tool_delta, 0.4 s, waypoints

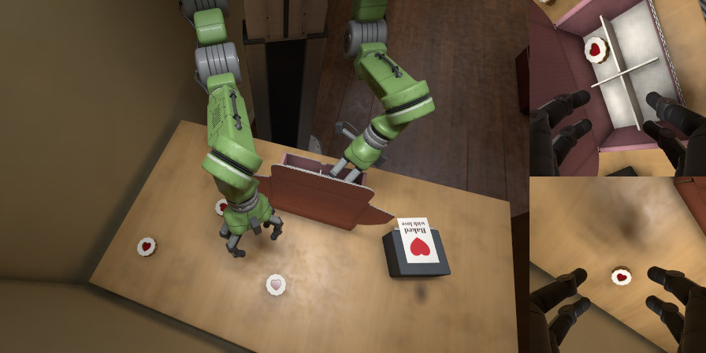R -61 594 130, 5 97 -25, 88 8 47, 65, tips 19 -41 147, 18 40 147, -18 40 147, -18 -40 147. L 160 632 292, -35 92 -19, 60 38 70, 60, tips 18 38 147, 18 -38 147, -18 -38 147, -18 38 147. Base. Camera 1561, -6 90 43, 100 6 0

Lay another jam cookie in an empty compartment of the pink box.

R422507605486505477501t500501500i500499500m500499500r500501500 L500500500500500500501t500500500i500500500m500500500r500500500 B500500500
